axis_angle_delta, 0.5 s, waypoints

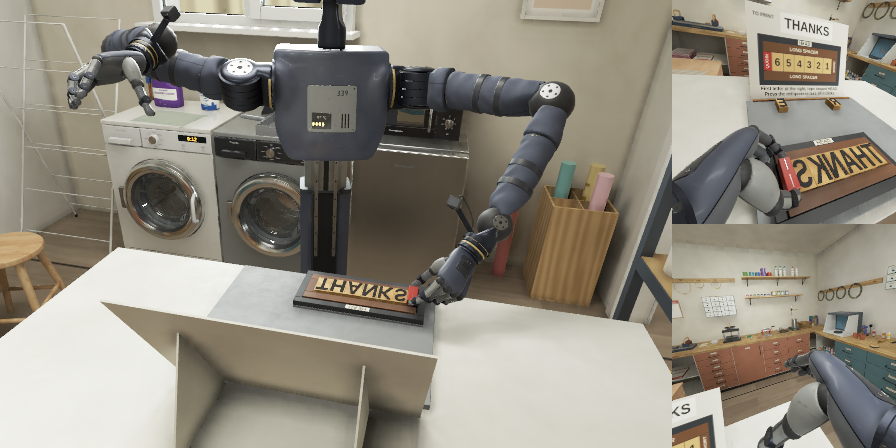R 442 -404 432, 74 21 -64, 51 -80 33, 96, tips 15 -12 123, 21 106 124, 4 106 125, -13 107 122, -28 104 102. L 494 160 52, -24 -65 -72, -96 29 6, 29, tips 15 -15 125, 15 -74 125, 6 -45 63, -10 -43 56, -22 -42 51. Base. Camera 1309 -81 627, -89 8 -45, 7 100 3

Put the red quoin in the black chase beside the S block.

right position: 0.1 0.0 0.0
left position: -0.3 0.2 -0.7; rotation: -0.27 -0.96 0.00 3.5; gripper: 1.4; thumb: 0.2 -2.3 -0.4; index: 0.2 1.8 -0.4; middle: 0.0 0.0 0.0; ring: 0.0 0.0 0.0; little: 0.1 0.0 0.0
base: 0.0 0.0 0.0
